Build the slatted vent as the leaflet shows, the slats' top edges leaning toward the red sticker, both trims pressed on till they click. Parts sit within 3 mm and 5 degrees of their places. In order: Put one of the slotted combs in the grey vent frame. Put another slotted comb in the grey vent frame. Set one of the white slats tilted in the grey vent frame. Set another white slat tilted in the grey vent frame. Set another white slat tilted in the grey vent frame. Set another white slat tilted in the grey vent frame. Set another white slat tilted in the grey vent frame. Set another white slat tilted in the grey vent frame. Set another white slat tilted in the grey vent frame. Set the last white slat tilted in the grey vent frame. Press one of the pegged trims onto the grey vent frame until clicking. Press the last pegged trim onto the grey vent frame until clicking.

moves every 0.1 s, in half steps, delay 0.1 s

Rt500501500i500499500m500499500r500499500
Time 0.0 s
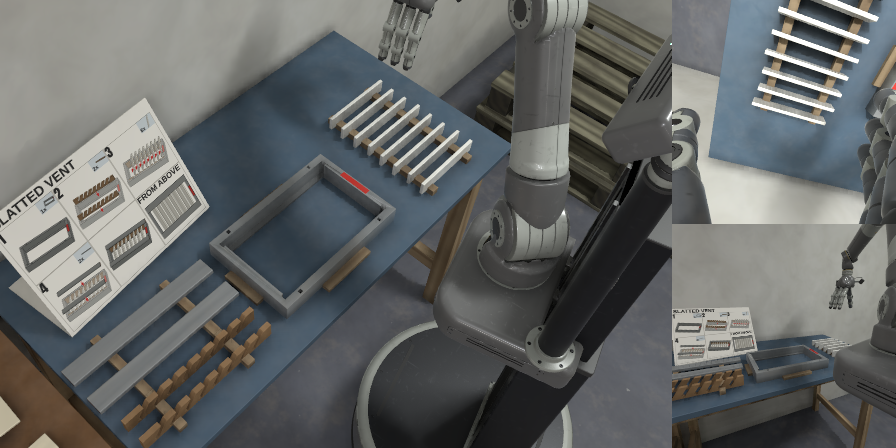C554 R556776584500600500454500411152t500408676i530590678m500590678r470590678e591686495

R495502491500502500500t500509500i500491500m500491500r500491500
R484506474500508500500t500512500i500488500m500488500r500488500
R472510455500514500500t500511499i500489499m500489499r500489499
R461512439500518502500t500508499i500490499m500490499r500490499
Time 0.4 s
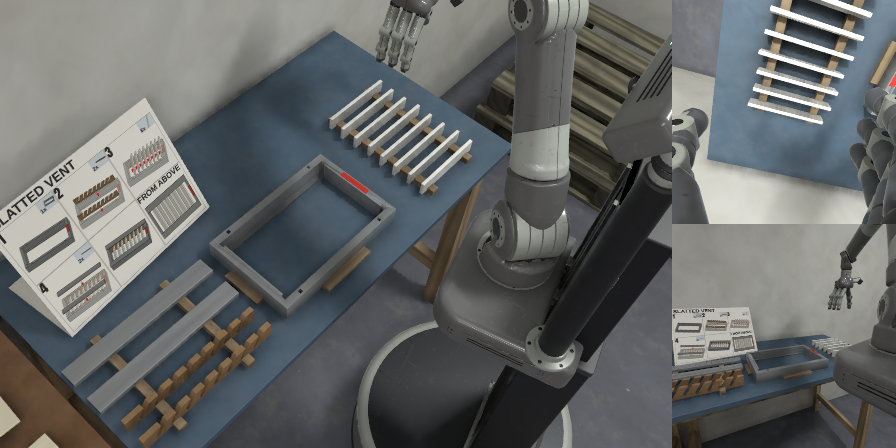C554 R552778579500600500449500414136t500419676i530578678m500578678r470578678e591684491

R451518420500522502500t500507500i500489500m500489500r500489500
R440522403498528502500t500506500i500488500m500488500r500488500
R433524394498530502500t500507500i500488500m500488500r500488500
R433524392498530502500t500507500i500488500m500488500r500488500
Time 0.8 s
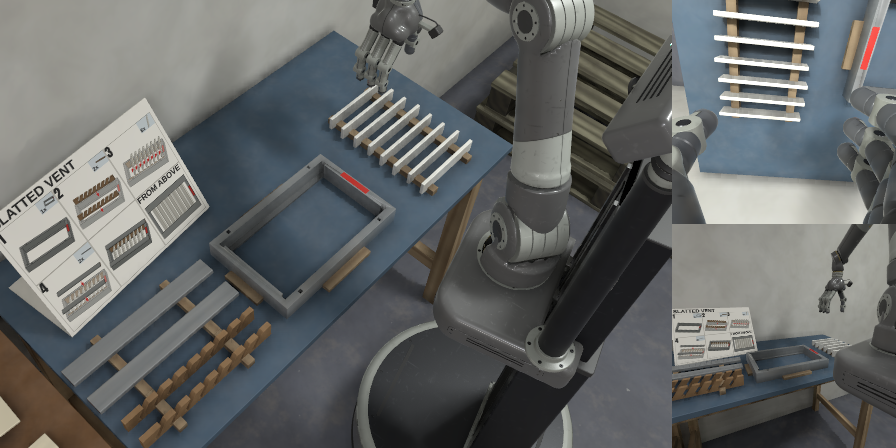C554 R541782561499600500434499425118t500425676i530566678m500566678r470566678e589680482

R435524392498532502500t500508499i500488500m500488500r500488500
R435524394498532502500t500509499i500488500m500488500r500488500
R433526394498530502500t500510499i500488500m500488500r500488500
R433526394498532502500t500510500i500488500m500488500r500488500
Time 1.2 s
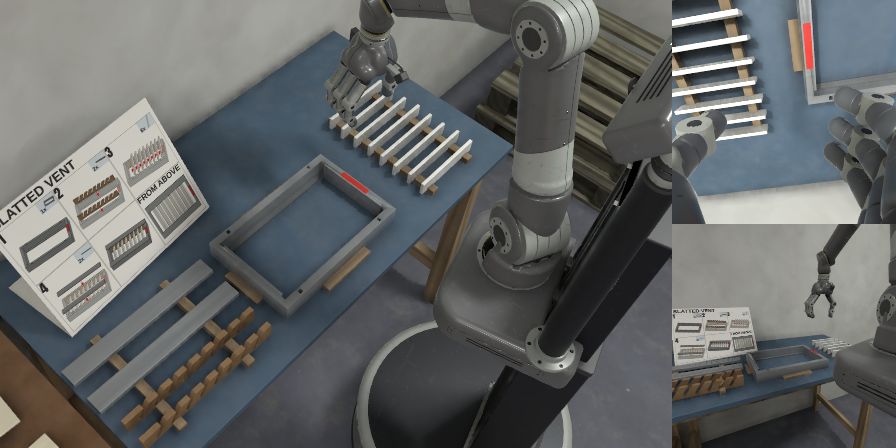C554 R524788534497600500416498445091t500436676i530550678m500550678r470550678e587676469

R435524394498532502500t500511500i500488500m500488500r500488500
R435524392498530502500t500511500i500488500m500488500r500488500
R433526392498530502500t500511500i500488500m500488500r500488500
R433526394498532502500t500512500i500488500m500488500r500488500
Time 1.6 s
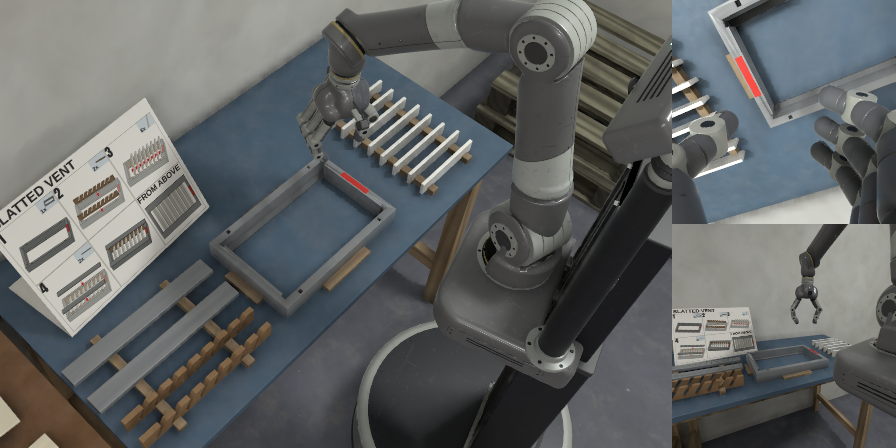C554 R509794510496600501405497468065t500448676i530536678m500536678r470536678e584676464

R435524394498532502500t500512500i500488500m500488500r500488500
R435524394499532504500t500512500i500489500m500489500r500489500
R433524394499532504500t500512500i500495500m500495500r500495500
R433526392498532502500t500512500i500496500m500496500r500496500
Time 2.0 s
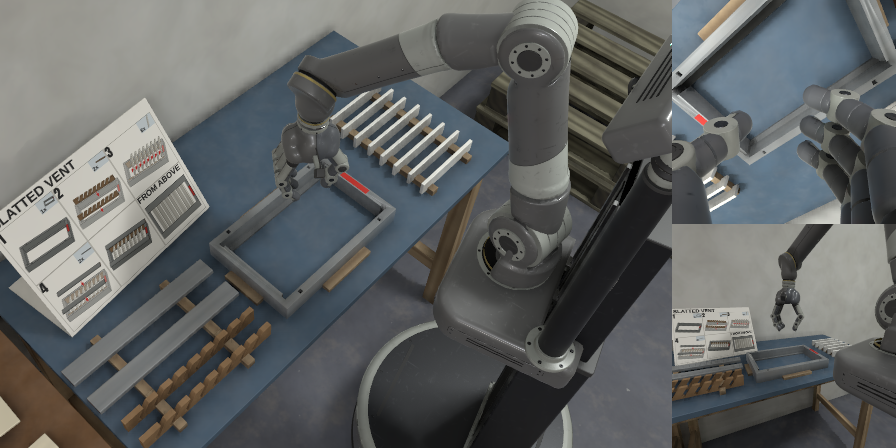C554 R494800486495600502400496492039t500461676i530523678m500523678r470523678e577677462

R433526392500532502500t500512500
R433524394501530504500t500512500i500498500m500498500r500498500
R435524394499530504500t500503499i500497499m500497499r500497499e443520498
R433524394499532504500t500511496i500492498m500492498r500492498
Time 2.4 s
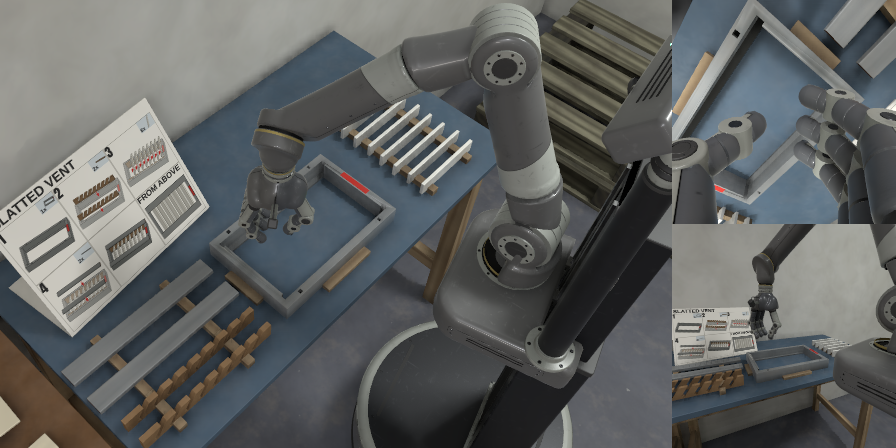C554 R479806462495600503402494516025t500473676i530521678m500521678r470521678e564681462

R433526394499532504500t500502500i500499500m500499500r500499500
R435526392499532504500t500511497i500496499m500496499r500496499
R435524392499532504500t500499502i500504501m500504501r500504501
R433524394499532504500t500503500i500499500m500499500r500499500
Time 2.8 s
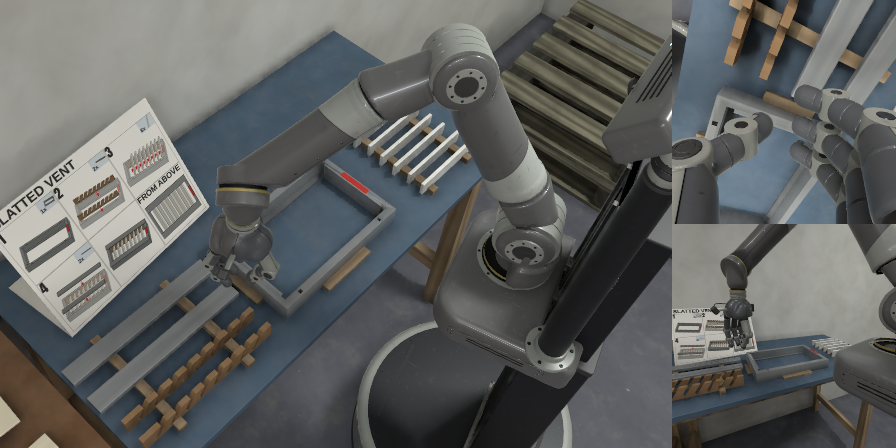C554 R464811438494600504409493541014t500480674i530517677m500517677r470517677e548688455

R433524394499532504500t500497502i500504501m500504501r500504501
R433524394500532502500
R439528403500528502500
R449536420499522504500
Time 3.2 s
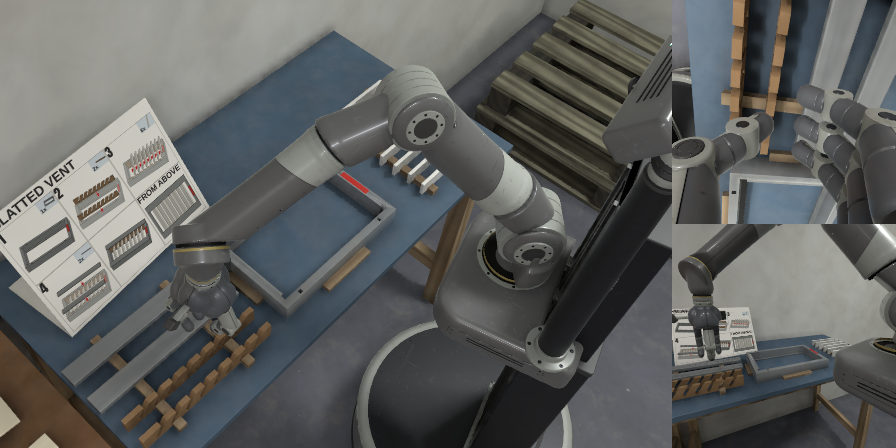C554 R450817414495600506421492561020t500478676i530521678m500521678r470521678e533700443

R469538450499516504500
R485536482
R496526499
R500514502
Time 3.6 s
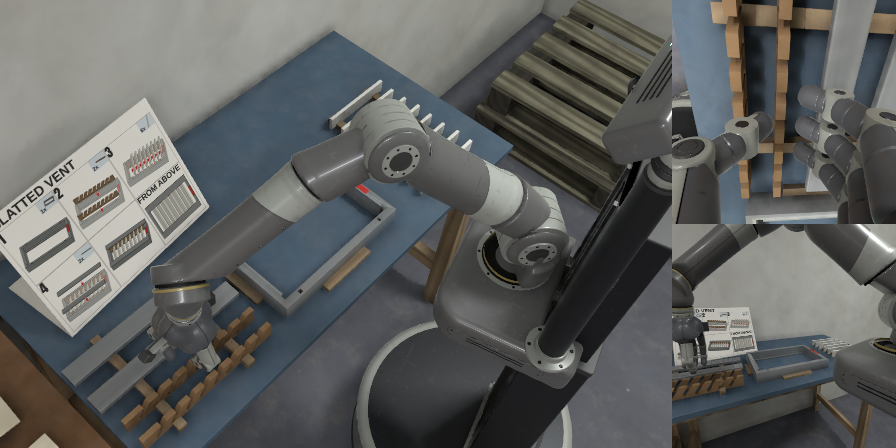C554 R445825407494600506426492567020t500477676i530521678m500521678r470521678e527706438

R500506500
hold
hold
hold
R502508502
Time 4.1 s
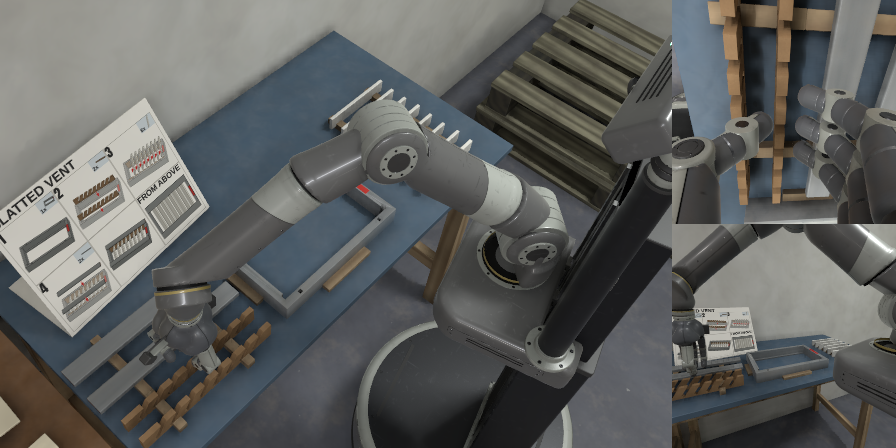C554 R445826407494600506426491566020t500477676i530521678m500521678r470521678e527706438

R500520502
R498530502
R500534500500502500500
R502528500
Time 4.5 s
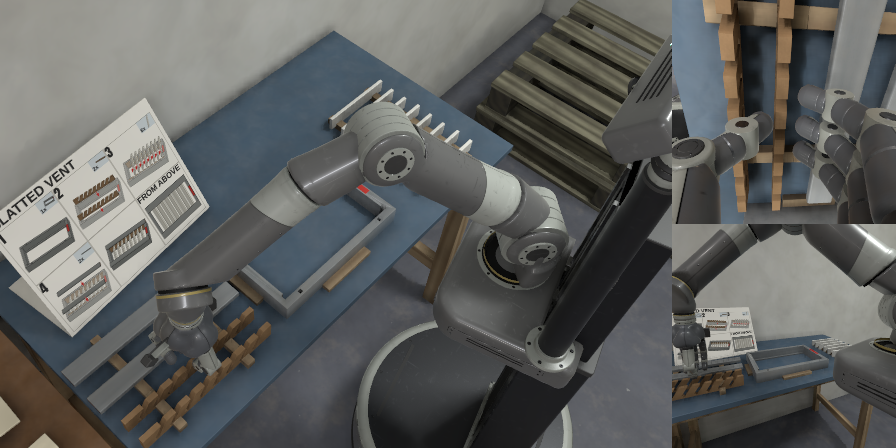C554 R445831408494600506426491567020t500477676i530521678m500521678r470521678e525709437

R500520500e491510505
R500514502
R500510502
hold
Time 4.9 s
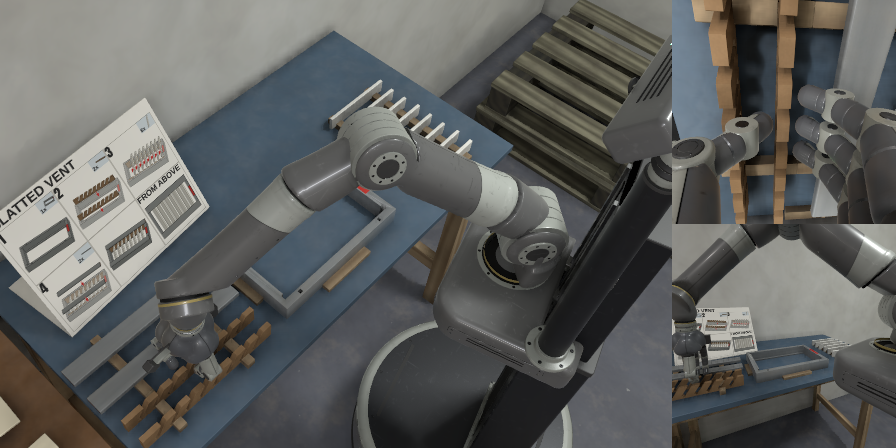C554 R445836408494600506426491567020t500477676i530521678m500521678r470521678e523711438

hold
hold
Rt500504500i500496500m500496500r500496500
Ri500495500m500495500r500495500
Rt500505500i500495500m500495500r500495500
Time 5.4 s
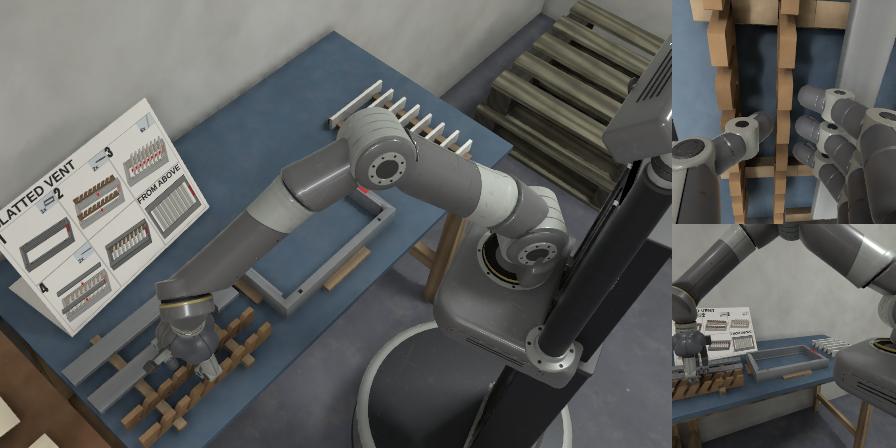C554 R445836408494600506426491567018t500479676i530520678m500520678r470520678e523711438

Rt500505500i500495500m500495500r500495500
Rt500504500i500495500m500495500r500495500
Rt500499500i500495500m500495500r500495500
Rt500505498i500498499m500498499r500497499
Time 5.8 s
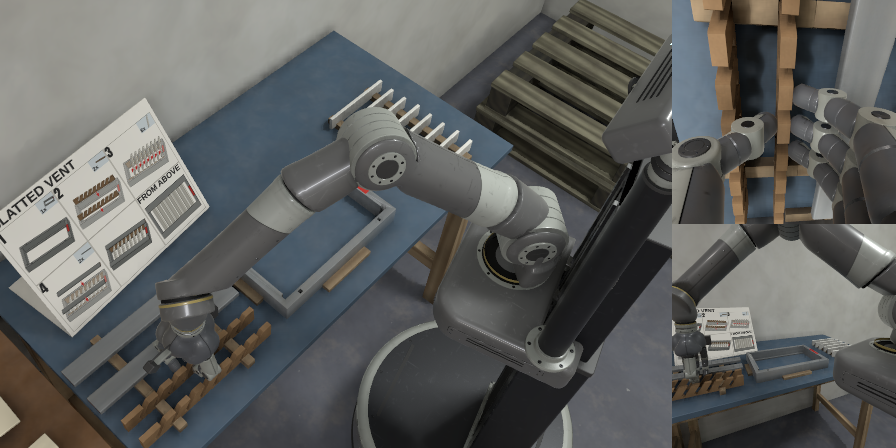C554 R445836408494600506426491567009t500482676i530514678m500515678r470515679e523711438

R500500500t500517493i500493497m500493497r500493497
Rt500528486i500488494m500488494r500488494
Rt500530484i500486493m500486493r500486493
Ri500485493m500485493r500485493
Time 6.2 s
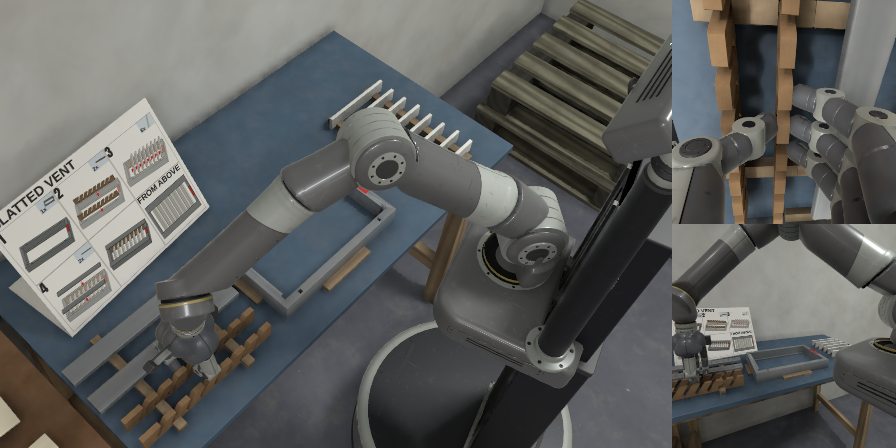C554 R445836408494600506426491567006t500484675i530513678m500513678r470513678e523711438

hold
R500496500t500528486
R500486500
R500472500
R500452502
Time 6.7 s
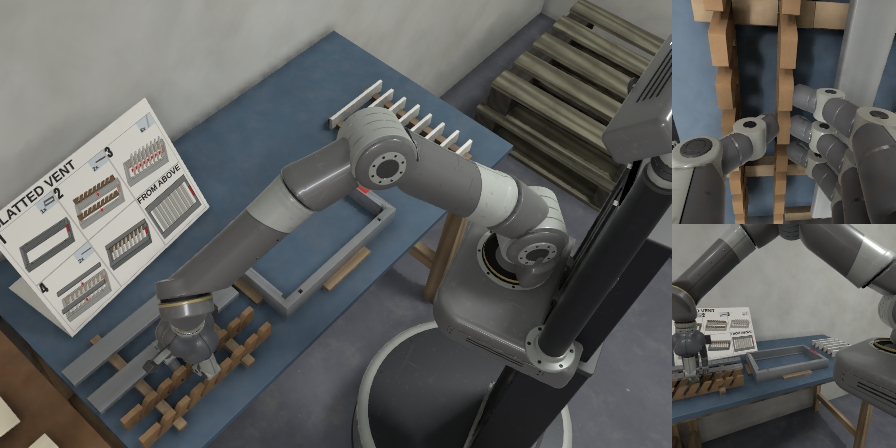C554 R445834408494600506426491567006t500484675i530513677m500513677r470513678e524709438

R503436510
R513428537
R525436567
R535460596498500500500
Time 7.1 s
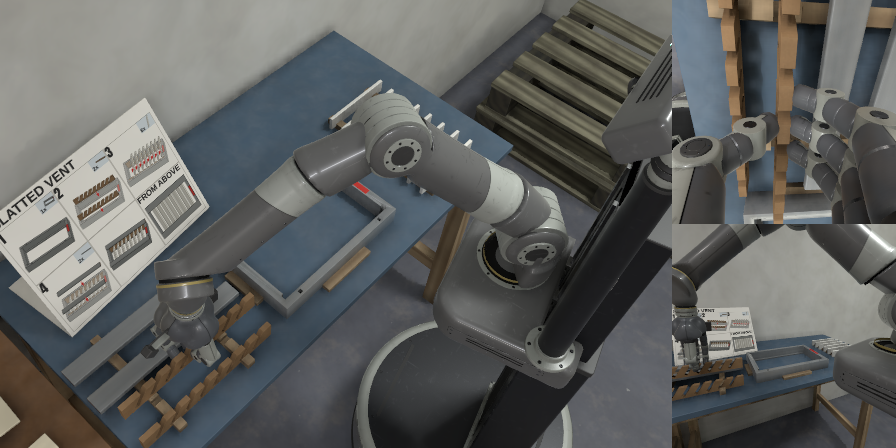C554 R447820413493600506426491567006t500485675i530513677m500513677r470513678e532700443

R542484613
R542496619
R544496619500500500500
R544496619498500500500
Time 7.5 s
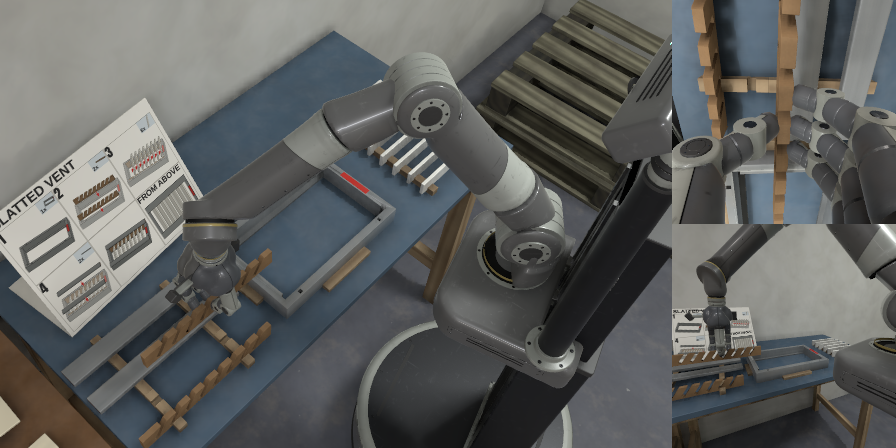C554 R456816438492600505426491567006t500485675i530513677m500513677r470513678e543692454

R542496619
R542498619500500500500e539484549
R544496617
R544496619498500500500
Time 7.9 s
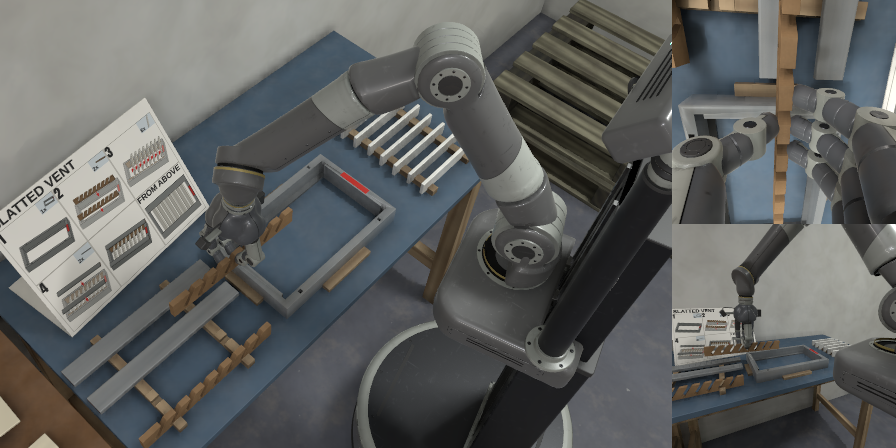C554 R466816465491600504426491567006t500485675i530513677m500513677r470513678e552687465

R542496619
R542496619500502500500
R544498615500502500500
R538508600
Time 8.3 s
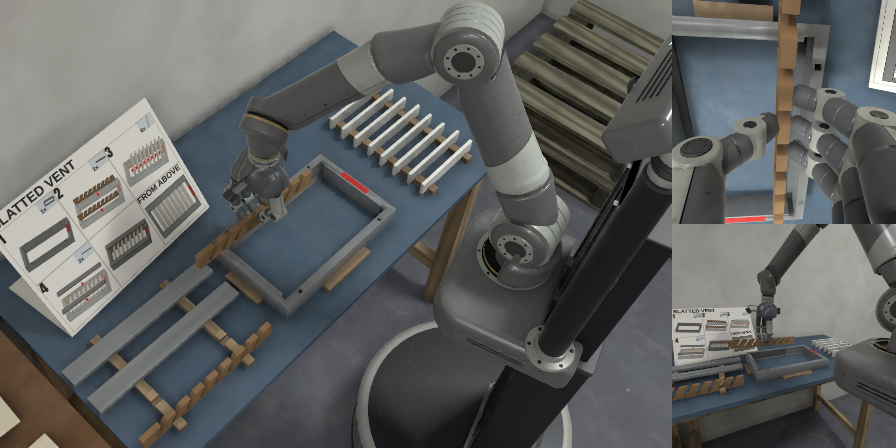C554 R476815491491600503427491567006t500485675i530513677m500513677r470513678e559686474

R529518579500500500500
R516526546
R506528517
R502522502
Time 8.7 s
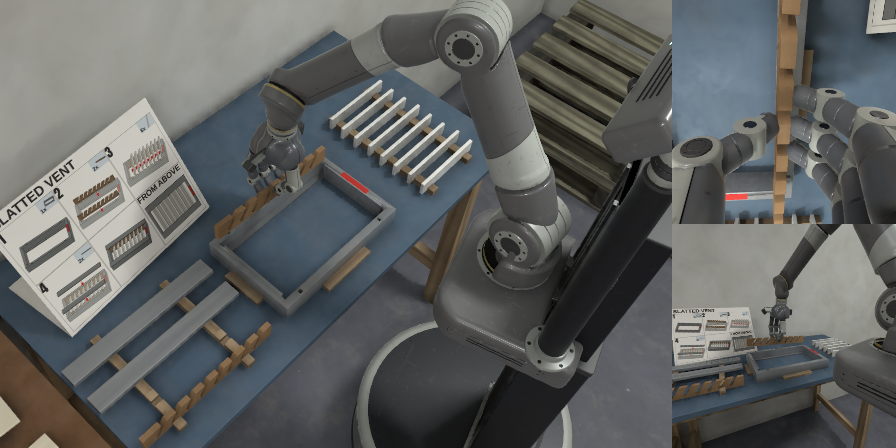C554 R481819506491600502427492567006t500485675i530513677m500513677r470513678e559688479

R500512498
R500504498
hold
R500500500500500502500
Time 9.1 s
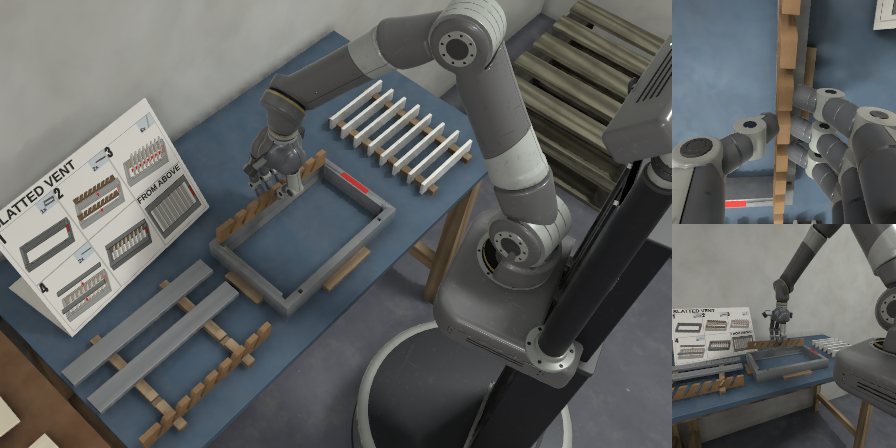C554 R481822506491600502427491567006t500485675i530513677m500513677r470513678e558689480

hold
hold
R500508500
R500518500
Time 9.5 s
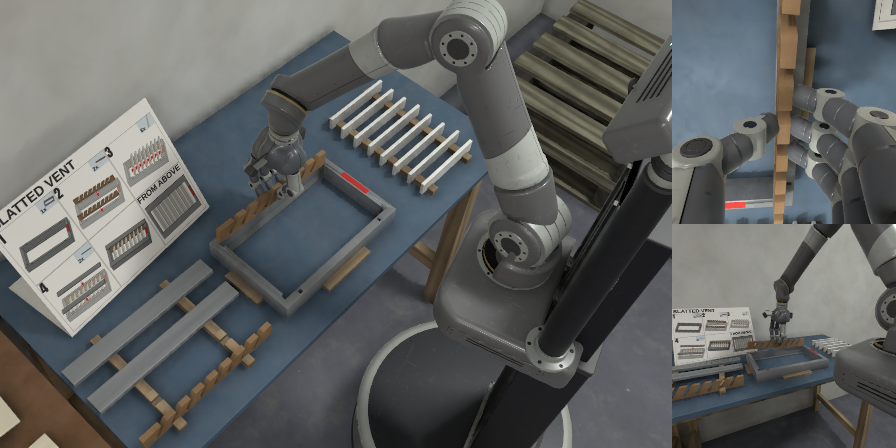C554 R481822506490599503427491567006t500485675i530513677m500513677r470513678e559688480

R500522500
R498520500
R496512503
R497504506
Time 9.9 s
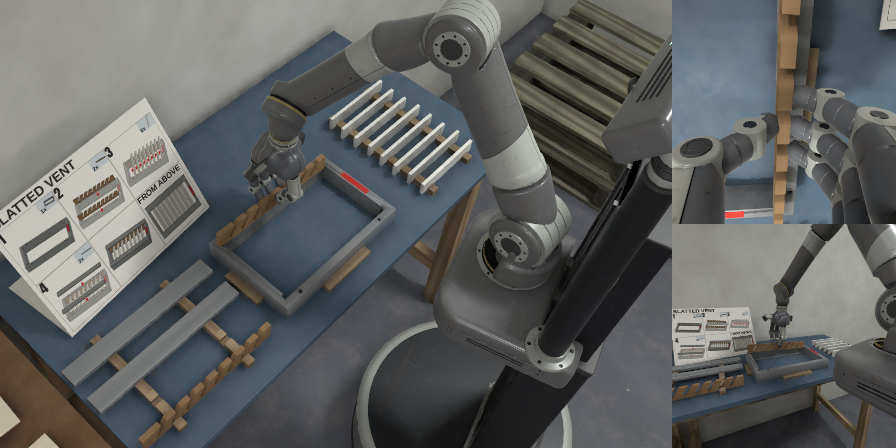C554 R481827506490599502427491567006t500485675i530513677m500513677r470513678e556690481

R501502508
R505500509
R508500511
R508500511
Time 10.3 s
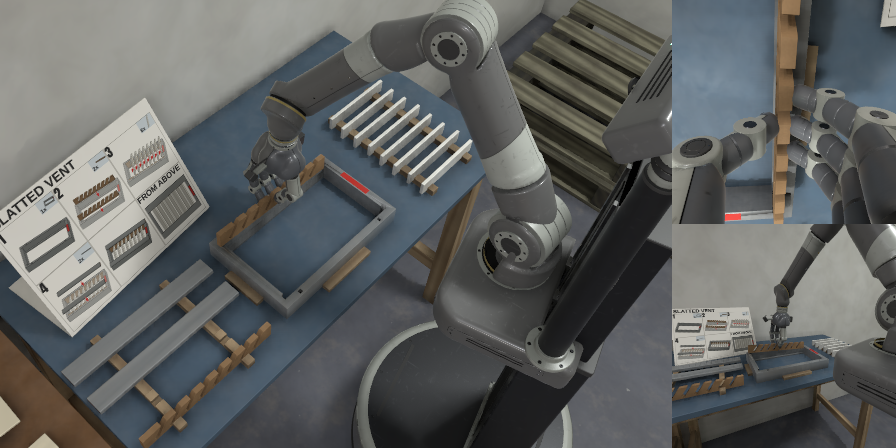C554 R481827507490599502427491567006t500485675i530513677m500513677r470513678e556691482

R505502507502500500500
R500504502504500497500
R500506500503500496500
R500508500503500496500
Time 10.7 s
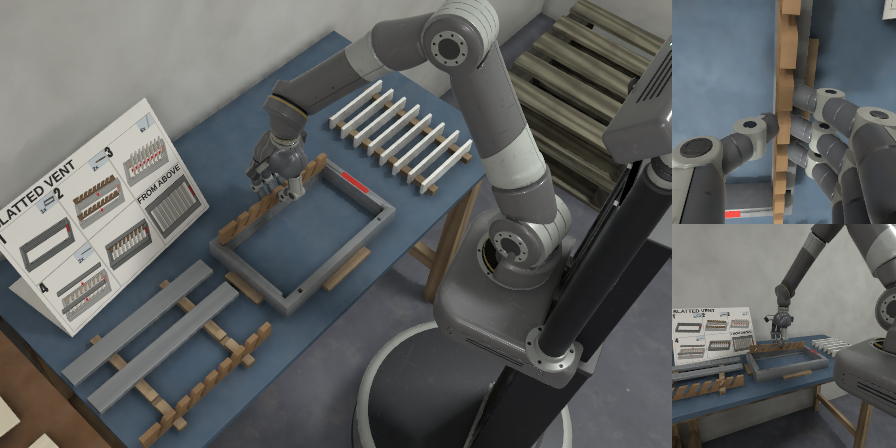C554 R482828508491600504426491567006t500485675i530513677m500513677r470513678e555691482

R500506498504500497500
R500506498
R500512498
R500518498
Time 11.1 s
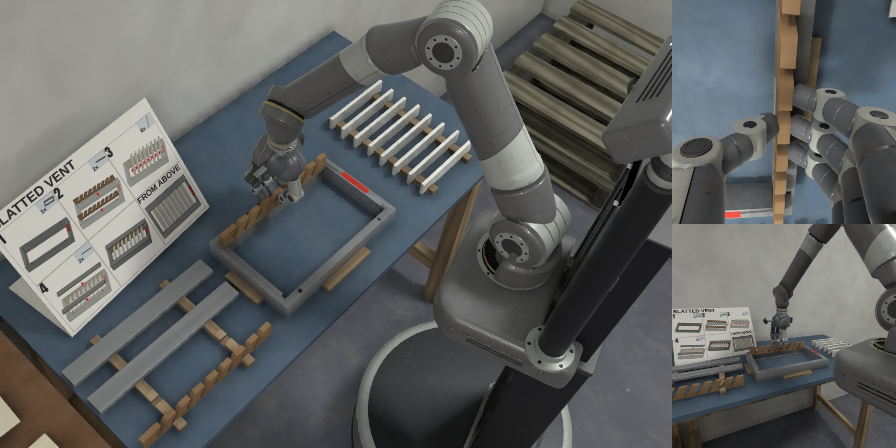C554 R482830508493600505426491567006t500485675i530513677m500513677r470513678e553692481

R500512498
hold
hold
hold
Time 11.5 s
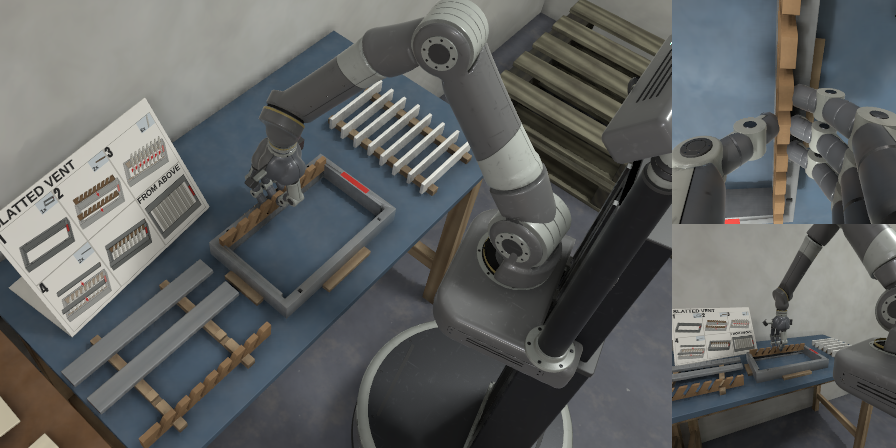C554 R482832508493600506426491567006t500485675i530513677m500513677r470513677e552693481

Rt500514494i500492497m500492497r500492497
Rt500501500i500499500m500499500r500499500
Rt500499500i500501500m500501500r500501500
Rt500498500i500503500m500503500r500503500
Rt500498499i500504500m500504500r500504500
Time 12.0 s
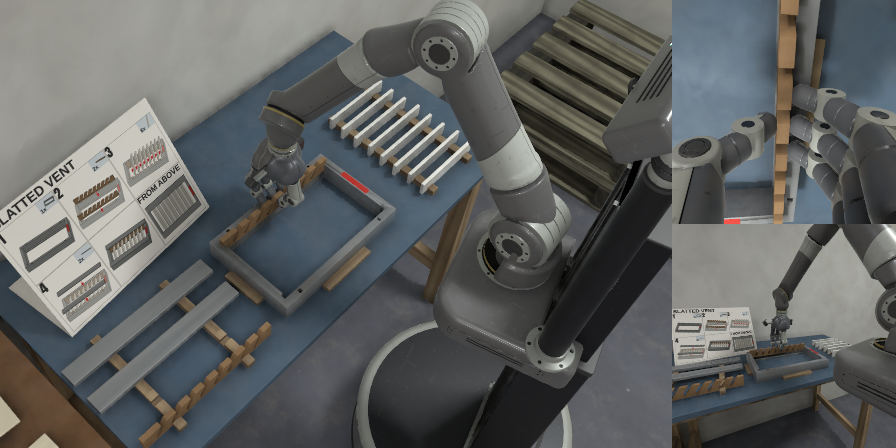C554 R482832508493600506426491567010t500482676i530515678m500515678r470515678e552693481

hold
hold
hold
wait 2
R500482500t500498501i500502500m500502500r500502500
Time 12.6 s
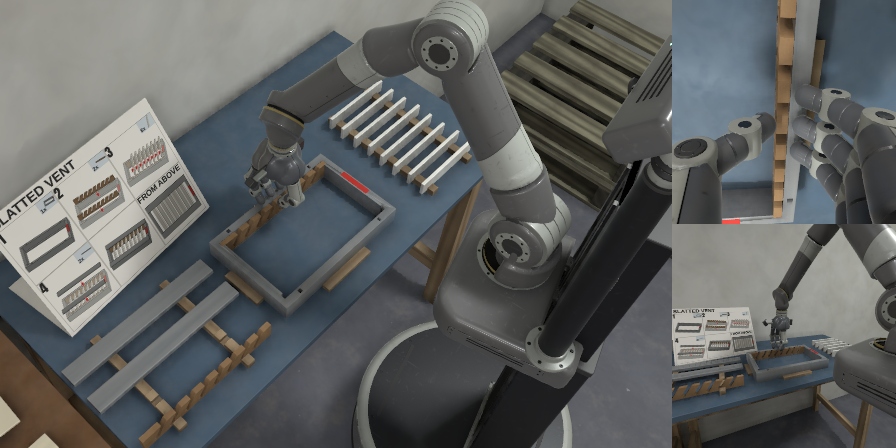C554 R482832508493600505426491567015t500480675i530518678m500518678r470518678e552693481

R500462498t500497501r500503500
R496446484i500502500m500502500
R491444463
R482462426t500498500i500501500m500501500
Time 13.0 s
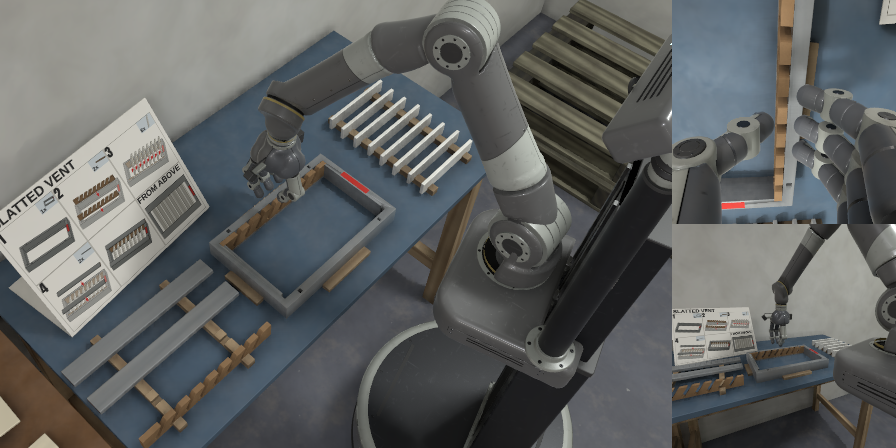C554 R481821504492600505426491567019t500478676i530520678m500520678r470521678e557688477

R473484393e493490461
R470496379e483498462
R470500381
R470498379
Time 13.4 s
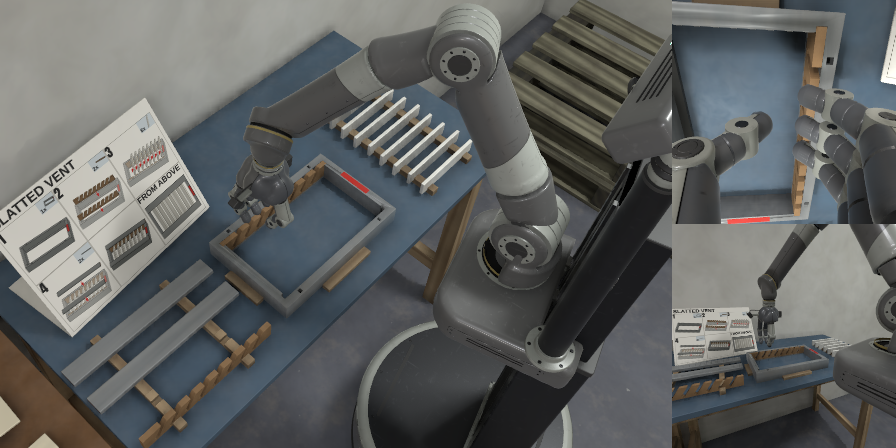C554 R474819478493600506426491567021t500477676i530521678m500521678r470521678e554687467

R470498379
R470500379
R470500381
R470498379
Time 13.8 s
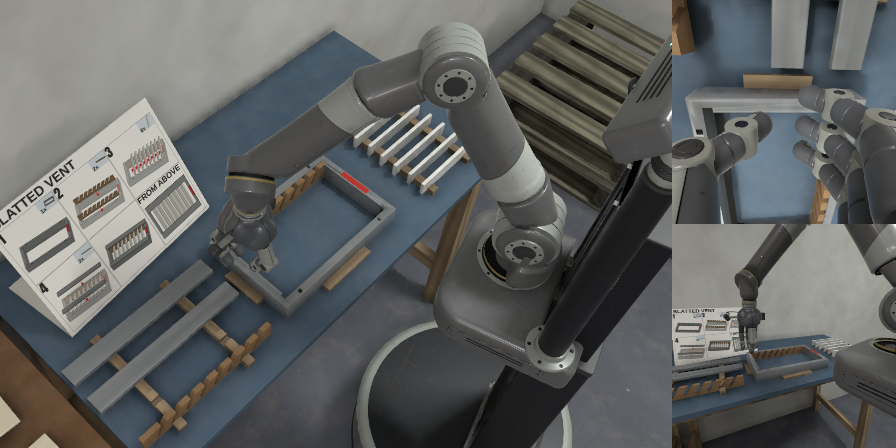C554 R467819451493600506426491567021t500477676i530521678m500521678r470521678e549688457

R470498379500498500500
R470500381
R470500381
R470498379
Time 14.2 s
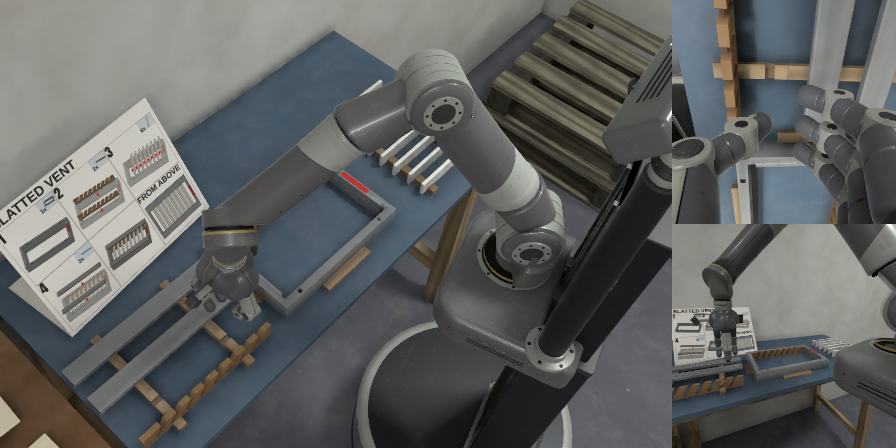C554 R460819424493600506426491567021t500477676i530521678m500521678r470521678e541693446

R470500383e464532456
R474510399
R479520420
R490526453498500500500
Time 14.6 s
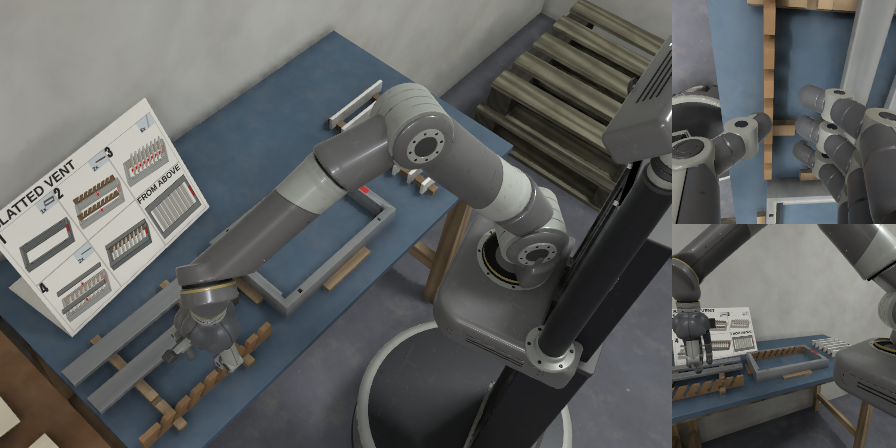C554 R455820403494600506426491567021t500477676i530521678m500521678r470521678e535698439

R496530484
R500522500
R500512502
hold
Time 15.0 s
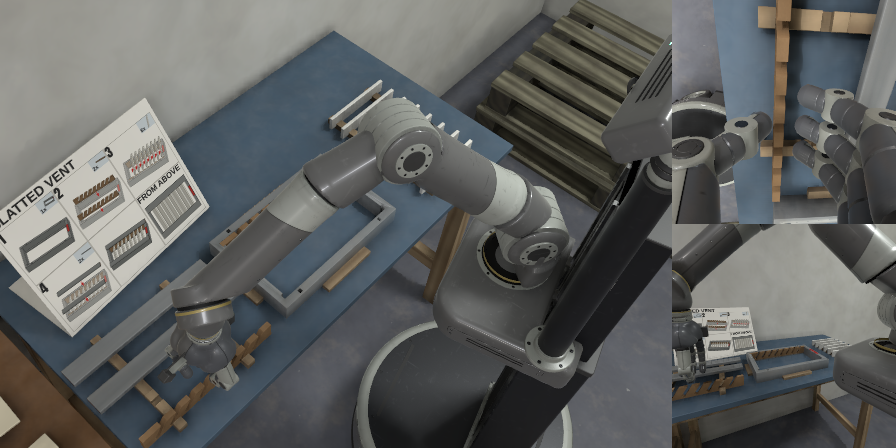C554 R454826399494600506426491567021t500477676i530521678m500521678r470521678e531703435

hold
hold
hold
R502510502
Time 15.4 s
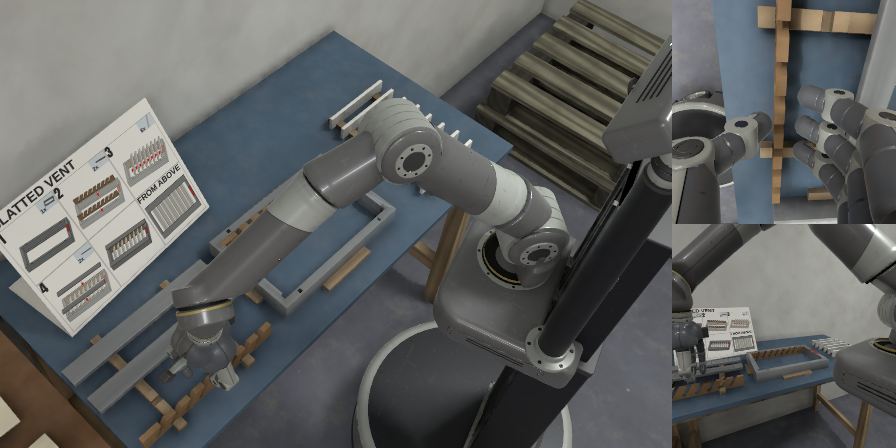C554 R454826399493600505426491567021t500477676i530521678m500521678r470521678e531703435

R502520502
R500528500
R500532500
R500528500
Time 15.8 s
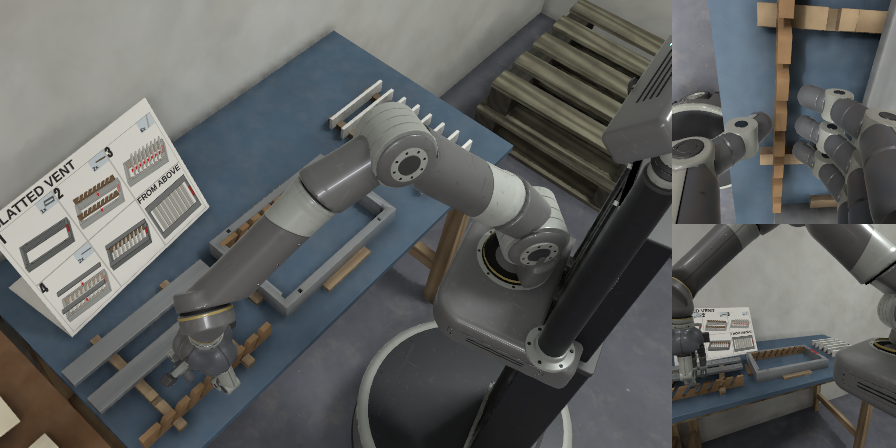C554 R454832399494600506426492567021t500477676i530521678m500521678r470521678e529705434

R500522500
R500514500
R500508500
hold
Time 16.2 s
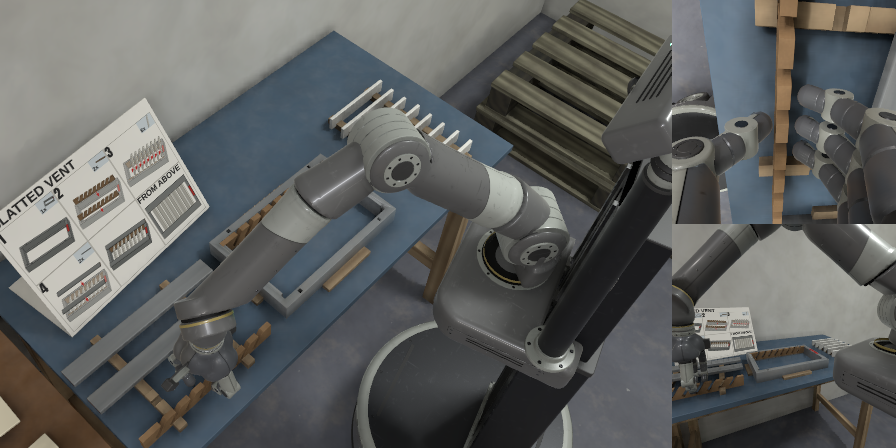C554 R454835399494600505426491567021t500477676i530521678m500521678r470521678e527707434

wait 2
Rt500505500i500495500m500495500r500496500
hold
Rt500505500i500495500m500495500r500496500
Rt500505500i500495500m500495500r500495500
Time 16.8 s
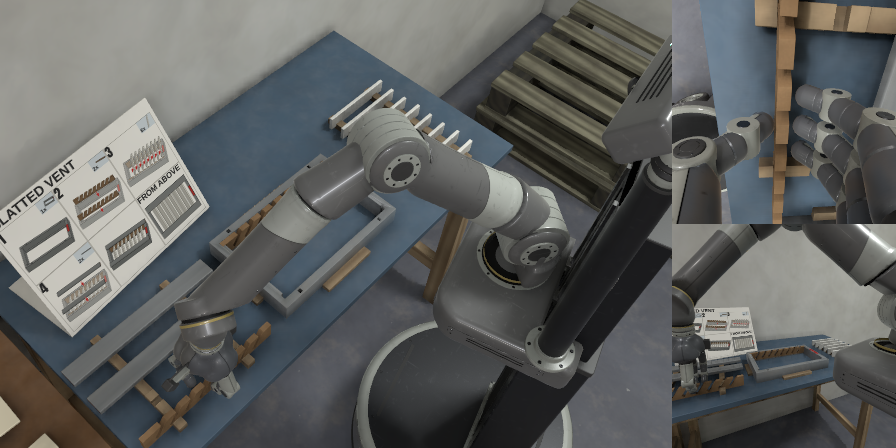C554 R454836399493600505426491567014t500480676i530517678m500517678r470518678e527707434

Rt500505500i500495500m500495500
Rt500499500i500495500m500495500r500495500
Rt500501500i500499500m500499500r500499500
Rt500512495i500494497m500494497r500495498
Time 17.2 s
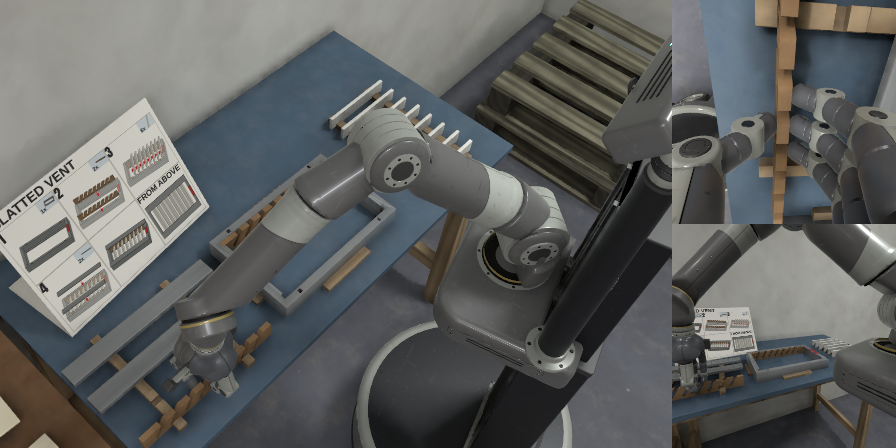C554 R454836399493600505426491567009t500481677i530513679m500513679r470514678e527707434

Rt500524489i500489495m500490495r500491496
Rt500531484i500485493m500485493r500486494
Rr500486494
Ri500484493m500484493
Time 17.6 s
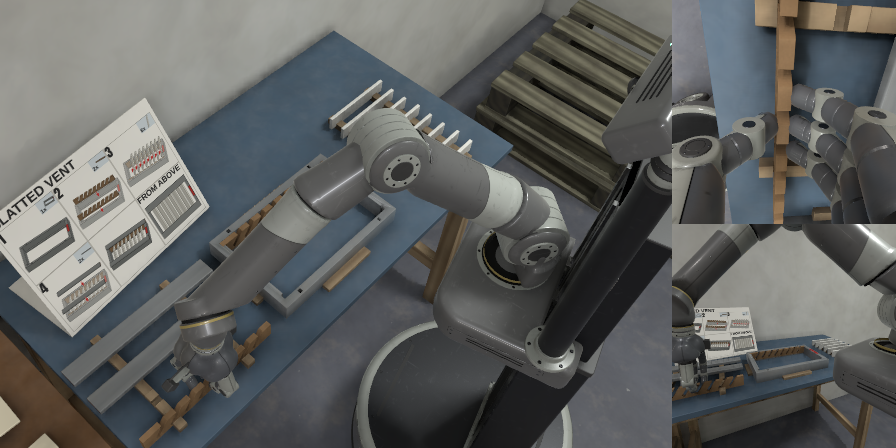C554 R454836399493600505426491567006t500484676i530513678m500513678r470513678e527707434

R500492500r500485494
R500482500
R502464502
R502444502
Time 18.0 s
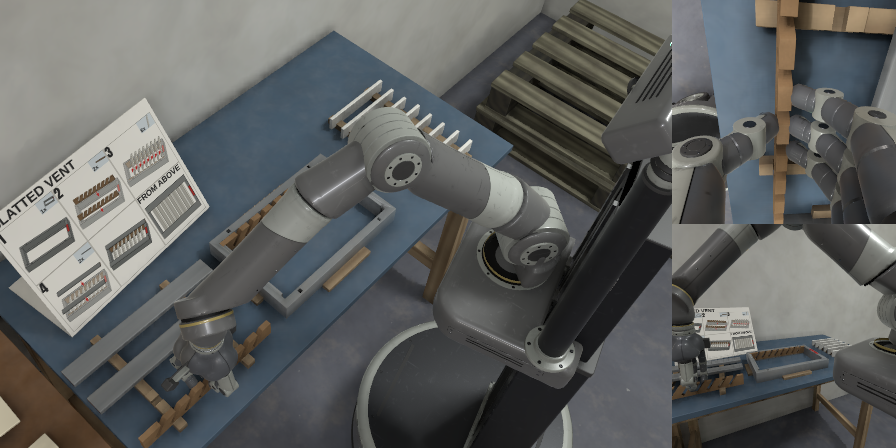C554 R454833399493600505426491567006t500484675i530513678m500513678r470513678e529705434

R512432515
R527428537
R547444562500500500500
R564470582
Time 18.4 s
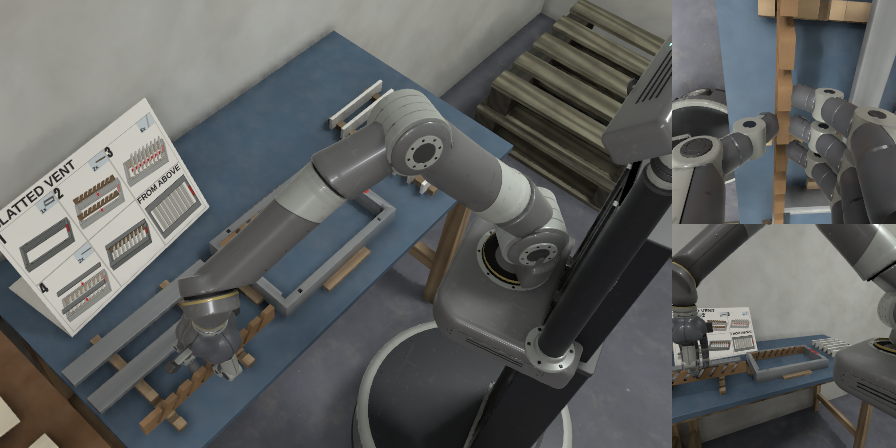C554 R458818405493600505426491567006t500484675i530513678m500513678r470513678e540694440

R573490591498500500500
R573496593
R573496593
R575496593500500500500
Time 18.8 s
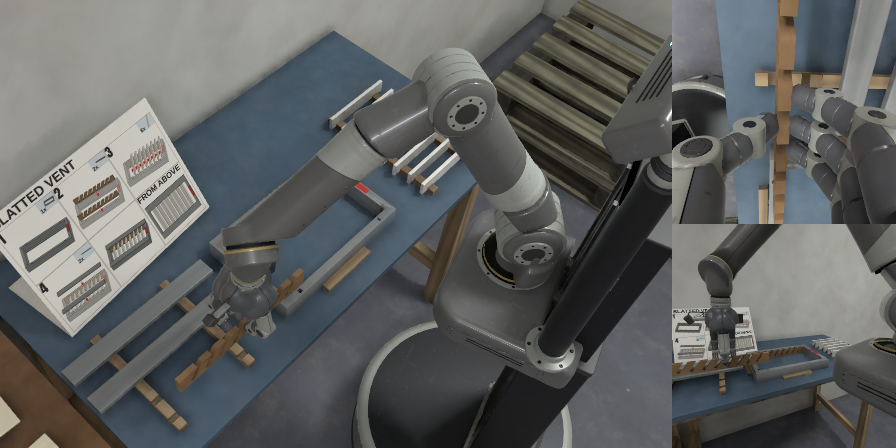C554 R474816425492600504426491567006t500484675i530513678m500513678r470513678e555684448

R575496593
R573496595500502500500
R571496593498502500500
R573496593
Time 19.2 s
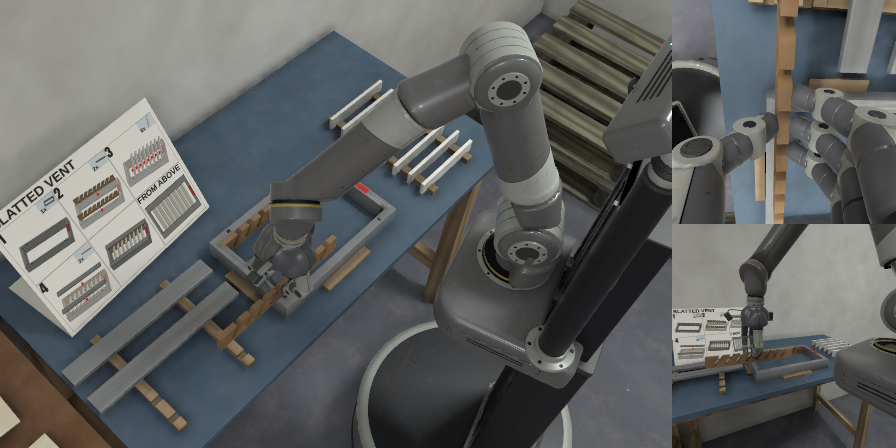C554 R491815446490599503426491567006t500484675i530513678m500513678r470513678e571678453

R575496595
R573496593500500500500
R566502584
R556514571
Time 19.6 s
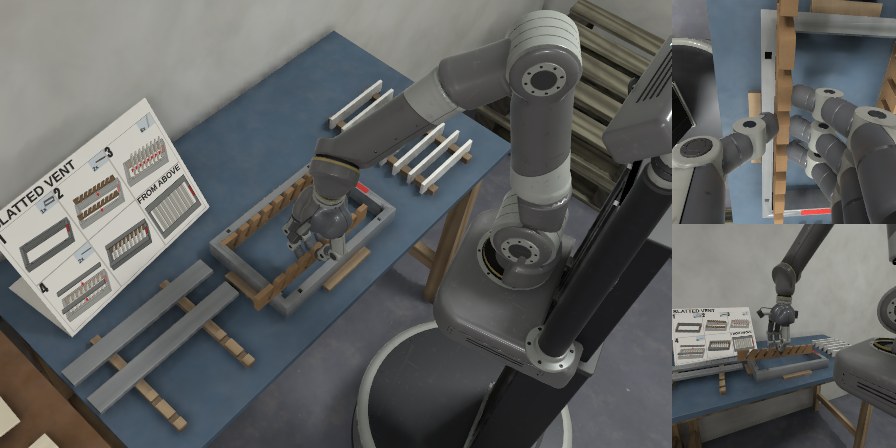C554 R507815467489599502426490567006t500484675i530513678m500513678r470513678e583674453

R539524549500500500500
R517530524
R505526505
R500516500
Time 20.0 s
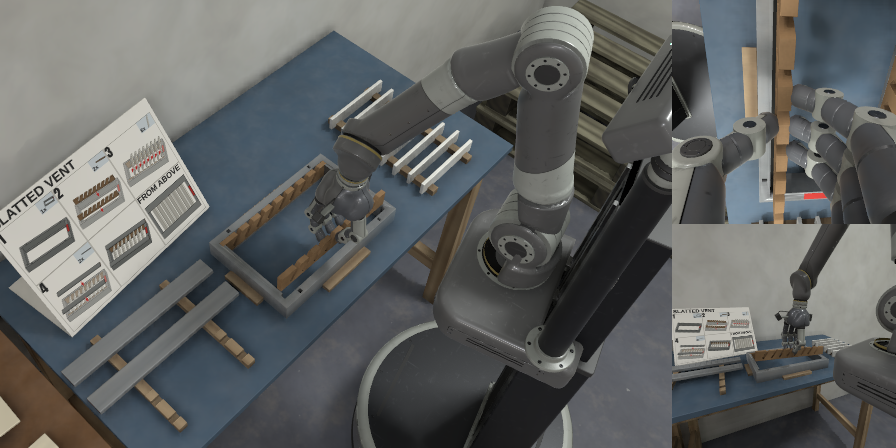C554 R514820476489599502426491567006t500484675i530513678m500513678r470513678e581675456

R500506500
hold
hold
R500508498502502500500
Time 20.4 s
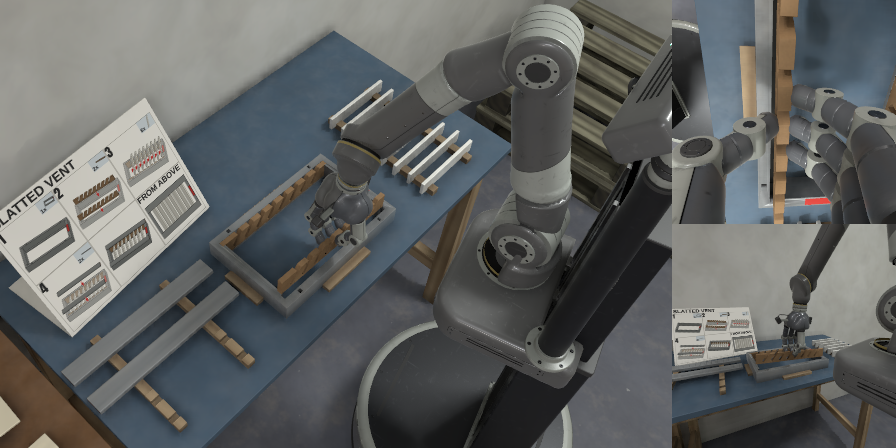C554 R514822476489599502426491567006t500484675i530513678m500513678r470513678e581675456

R502518498
R500522500
R502520500
R504512497
